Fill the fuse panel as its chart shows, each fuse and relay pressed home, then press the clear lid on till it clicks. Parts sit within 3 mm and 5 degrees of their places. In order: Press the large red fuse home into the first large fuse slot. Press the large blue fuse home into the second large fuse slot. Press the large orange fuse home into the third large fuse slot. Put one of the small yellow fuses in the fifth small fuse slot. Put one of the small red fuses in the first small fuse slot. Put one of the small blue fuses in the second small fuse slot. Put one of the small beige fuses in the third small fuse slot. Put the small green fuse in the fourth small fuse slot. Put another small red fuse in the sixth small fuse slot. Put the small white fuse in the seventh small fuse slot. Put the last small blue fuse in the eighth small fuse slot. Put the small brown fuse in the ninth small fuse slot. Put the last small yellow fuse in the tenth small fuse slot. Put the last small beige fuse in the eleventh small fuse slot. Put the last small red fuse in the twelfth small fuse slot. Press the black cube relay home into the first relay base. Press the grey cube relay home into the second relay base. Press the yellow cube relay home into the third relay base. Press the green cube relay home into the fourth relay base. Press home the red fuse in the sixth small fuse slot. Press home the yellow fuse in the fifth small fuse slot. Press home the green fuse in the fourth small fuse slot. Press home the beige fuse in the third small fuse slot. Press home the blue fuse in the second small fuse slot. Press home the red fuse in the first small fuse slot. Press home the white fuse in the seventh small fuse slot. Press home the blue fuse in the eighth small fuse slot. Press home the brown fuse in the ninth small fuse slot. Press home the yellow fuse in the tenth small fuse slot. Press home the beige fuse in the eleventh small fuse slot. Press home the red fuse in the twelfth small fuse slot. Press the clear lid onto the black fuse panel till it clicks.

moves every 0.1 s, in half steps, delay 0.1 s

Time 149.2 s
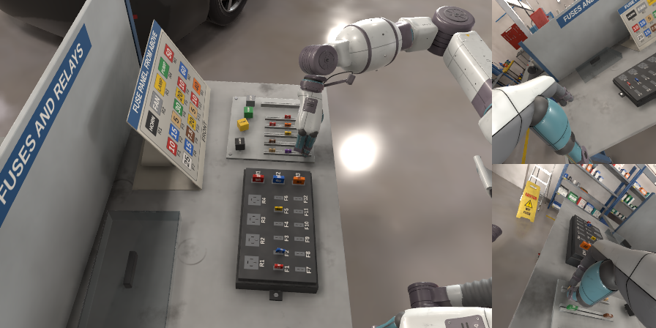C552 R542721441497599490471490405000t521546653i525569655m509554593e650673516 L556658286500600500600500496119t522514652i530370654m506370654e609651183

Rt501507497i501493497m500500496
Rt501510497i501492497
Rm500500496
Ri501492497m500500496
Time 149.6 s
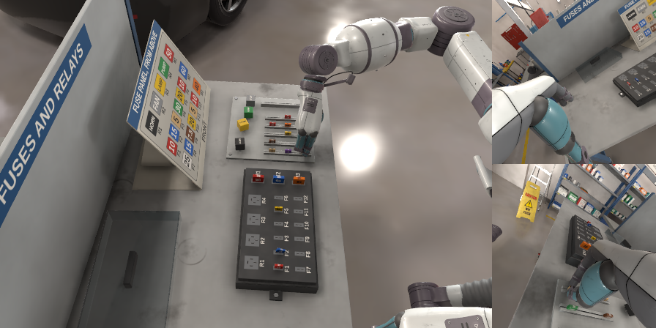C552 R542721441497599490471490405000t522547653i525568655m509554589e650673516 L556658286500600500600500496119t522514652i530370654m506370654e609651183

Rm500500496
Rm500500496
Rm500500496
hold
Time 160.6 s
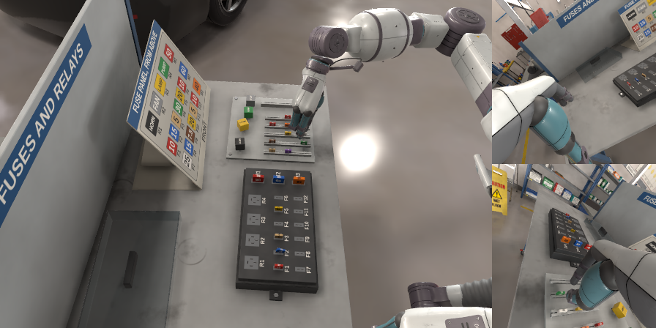C552 R541713451494599491452489413003t521541653i524575655m508554593e658674516 L556658286500600500600500496119t522514652i530370654m506370654e609651183

R511524494500468498500
R509528494500470498500
R506532499500482500500
R502532500
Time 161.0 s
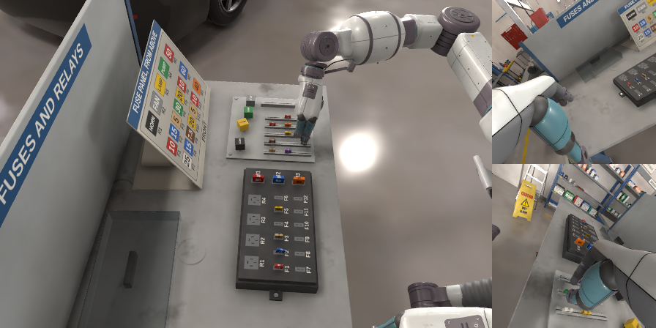C552 R542718450496599490470489405003t521541653i524575655m508554593e654674516 L556658286500600500600500496119t522514652i530370654m506370654e609651183

R502522500
hold
hold
R500500500t500501500i500497500
Rt500504500i501494500
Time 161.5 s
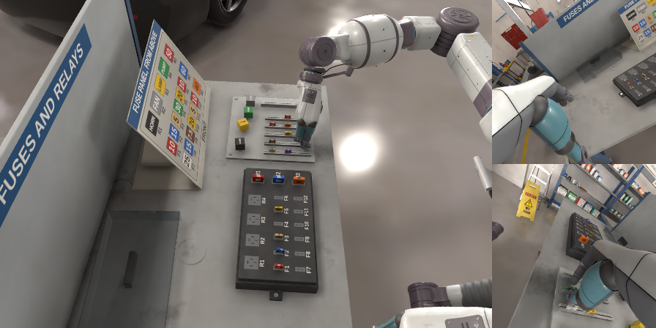C552 R543721450496599490470489405003t521541653i524575655m508554593e654674516 L556658286500600500600500496119t522514652i530370654m506370654e609651183

Ri501493500
Rt500505500i501493500
Rt500504500i501495499
Rt500501500i500497499
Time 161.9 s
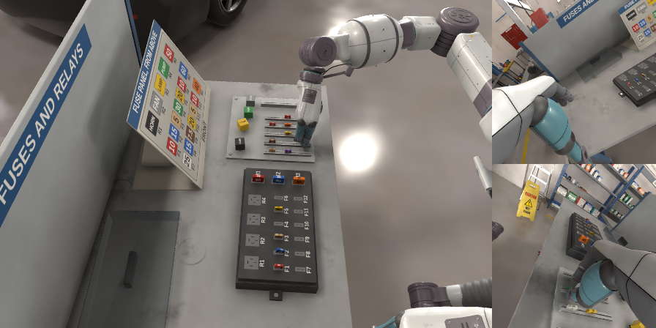C552 R543721450496599490470489405000t521545653i525568656m508554593e654674516 L556658286500600500600500496119t522514652i530370654m506370654e609651183

Rt501503499i501494498m500500499
Rt501507497i501491497m501500496
Rt501510497i502489497
Rm500500496
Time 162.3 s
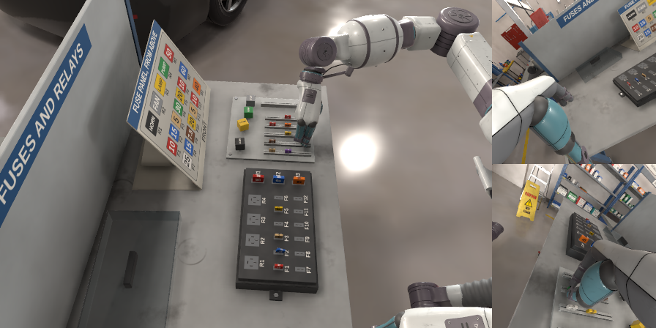C552 R543721450496599490470489405000t522546653i525566655m509554590e654674516 L556658286500600500600500496119t522514652i530370654m506370654e609651183

Rm500500496
Rm500500496
Rm500500496
hold
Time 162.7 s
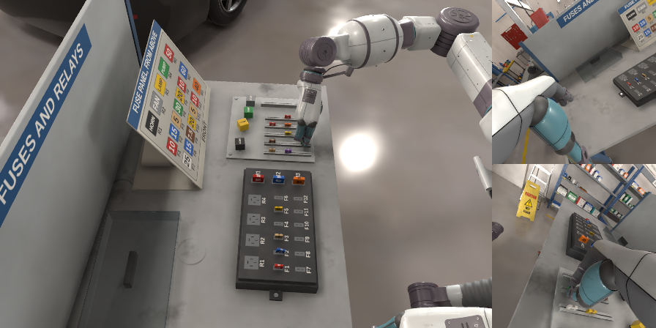C552 R543721450496599490470489405000t521546653i525566655m509554585e654674516 L556658286500600500600500496119t522514652i530370654m506370654e609651183

R500498498m500500496
R500496498
R499484496m500500497
R500468498m500501498
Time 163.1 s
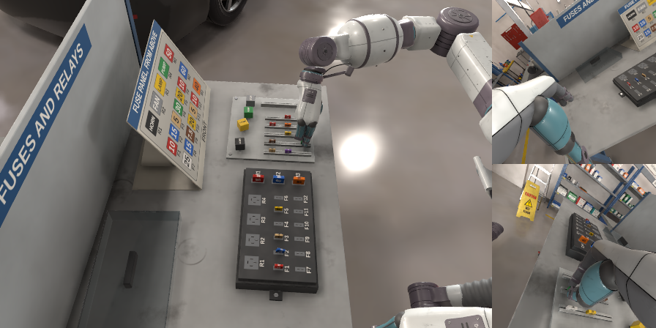C552 R543720450497599490470490405000t521546653i525566655m509554581e654674516 L556658286500600500600500496119t522514652i530370654m506370654e609651183

R499444496
R496422493
R491422473
R483438446
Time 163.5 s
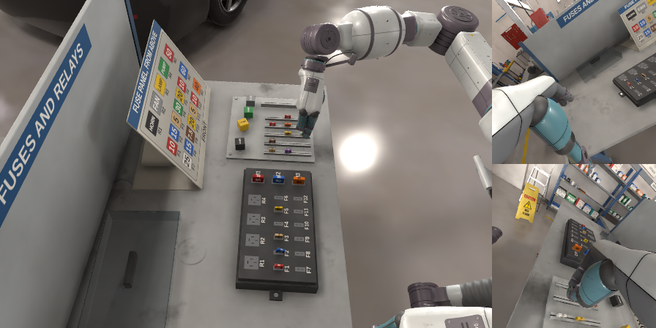C552 R542707448496599490470489405000t521546653i525566655m509555579e651672516 L556658286500600500600500496119t522514652i530370654m506370654e609651183

R474464420
R468484398e428478486
R466498389e421476483
R465500387e420476479
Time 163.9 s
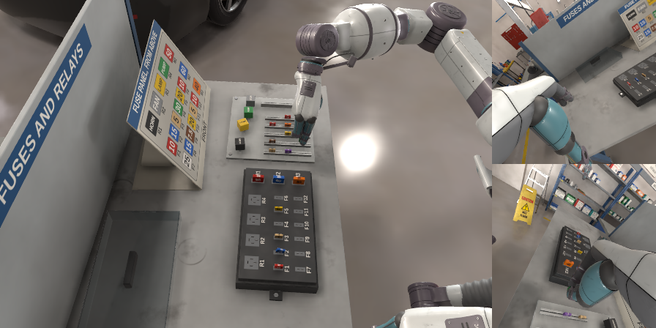C552 R536702429497600491470490405000t521546653i525566655m509555579e637668514 L556658286500600500600500496119t522514652i530370654m506370654e609651183

R465502387e418474476
R465500387
R465500385
R465500385
